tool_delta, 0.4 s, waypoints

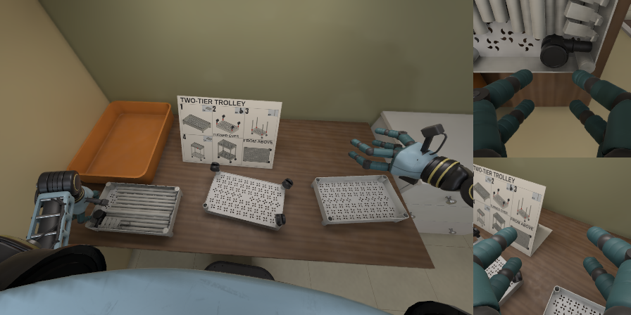R 343 385 304, -41 41 81, 89 0 45, 69, tips 19 -43 131, 19 43 131, -19 43 131, -19 -43 131. L -530 647 217, -34 94 2, -7 -1 -100, 38, tips 19 27 131, 19 -27 131, -19 -28 131, -19 28 131. Base. Head 8 56. Camera 749, 0 83 56, 100 0 0

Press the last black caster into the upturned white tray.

R500500500500500500501t500500500i500500500m500500500r500500500 L512500533503500500501t500501500i500499500m500500500r500500500 B500500500
